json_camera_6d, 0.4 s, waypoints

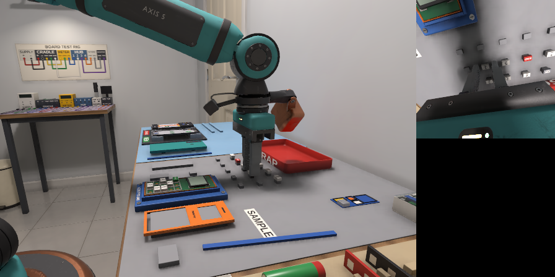R 93 62 527, 2 97 24, -23 -23 95, 26. Camera 211, -2 -97 -24
{"arm": {"position": [0.093, 0.062, 0.527], "rotation": [-0.972, 0.078, -0.221, -0.233, -0.227, 0.946], "gripper": 0.026}}

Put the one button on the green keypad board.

{"arm": {"position": [0.093, 0.062, 0.526], "rotation": [-0.972, 0.079, -0.220, -0.233, -0.228, 0.946], "gripper": 0.013}}
